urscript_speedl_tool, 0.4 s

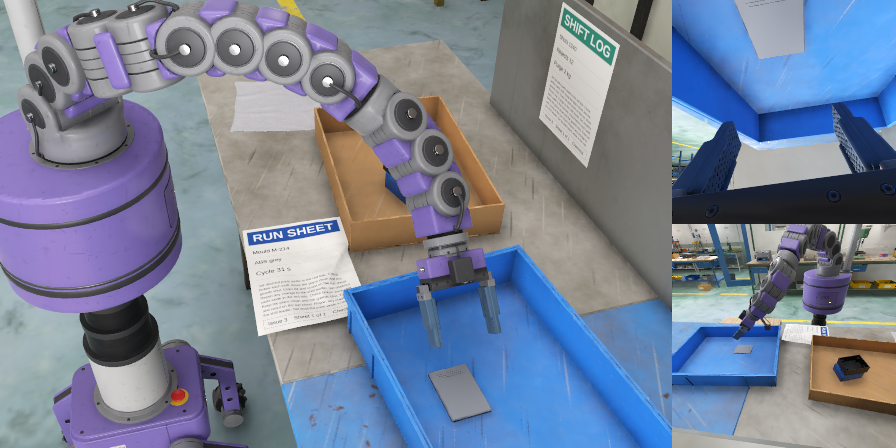R 194 835 740, 19 72 -67, 95 4 31, 88. Base. Camera 978, 0 64 77, 100 1 0

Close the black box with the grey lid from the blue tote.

speedl(in_tool([0.032, 0.002, -0.028, -0.06, 0.50, 0.05]), a=5)
rq_move(17)
set_base([0.000, 0.000, 0.000])
